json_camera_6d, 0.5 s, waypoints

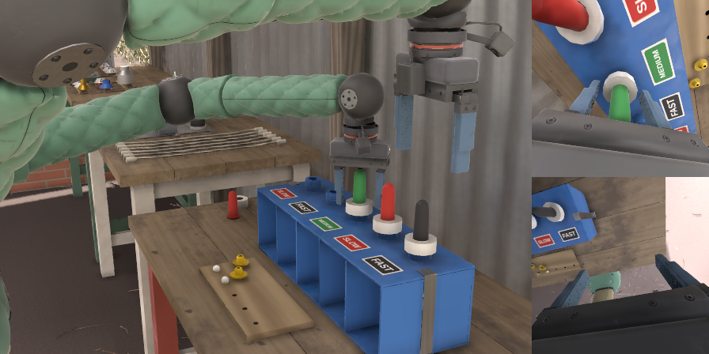R 210 -34 820, 2 96 29, 37 27 -89, 110. L 186 45 1281, 2 96 29, -95 -7 30, 66. Base. Camera 611, -2 -96 -29
{"right": {"position": [0.210, -0.034, 0.820], "rotation": [0.929, -0.125, 0.349, 0.371, 0.265, -0.890], "gripper": 0.110}, "left": {"position": [0.186, 0.045, 1.281], "rotation": [-0.310, 0.286, -0.907, -0.951, -0.072, 0.302], "gripper": 0.066}, "base": [0.000, 0.000, 0.000]}

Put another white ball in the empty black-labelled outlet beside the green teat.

{"right": {"position": [0.210, -0.034, 0.820], "rotation": [0.929, -0.125, 0.349, 0.371, 0.265, -0.890], "gripper": 0.110}, "left": {"position": [0.175, -0.045, 1.254], "rotation": [-0.200, 0.293, -0.935, -0.980, -0.040, 0.197], "gripper": 0.066}, "base": [0.000, 0.000, 0.000]}
